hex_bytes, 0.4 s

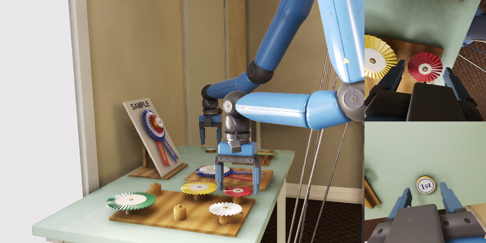R 118 331 1648, 0 100 0, -93 0 37, 66. L 140 321 970, 0 100 0, 93 0 -37, 89. Base. Camera 375, 0 14 99, 100 4 0

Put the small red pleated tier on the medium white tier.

8008008008008008004C78007FB80E800800800367800800800
